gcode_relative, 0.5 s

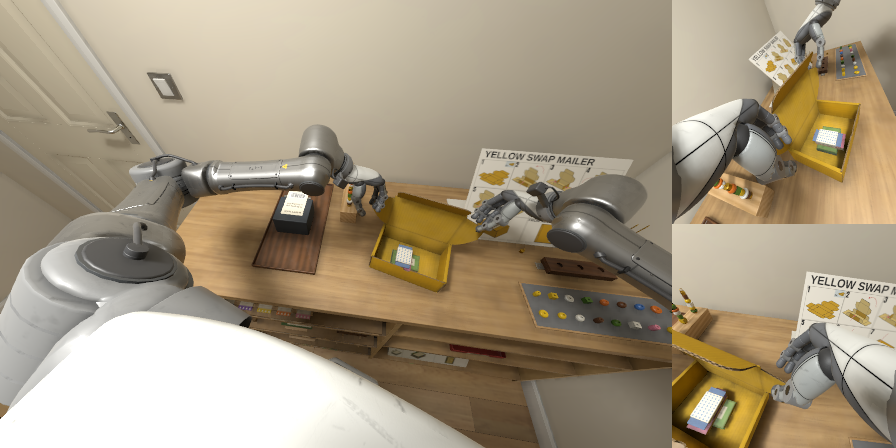R 629 -148 194, -18 41 -89, 98 10 -15, 28, tips 15 29 134, 25 73 136, 7 73 136, -11 73 131. L 540 133 196, -10 -20 -97, -79 61 -5, 27, tips 15 -29 134, 25 -72 135, 7 -73 135, -11 -73 132. Base. Head 26 52. Camera 124 33 666, 55 27 -79, 44 -90 0

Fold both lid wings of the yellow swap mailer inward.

T1 G91 G1 X-2.6 Y4.8 Z-11.2
T2 G91 G1 X21.0 Y11.6 Z13.6 A-3.0 B8.2 C18.5 S27.0
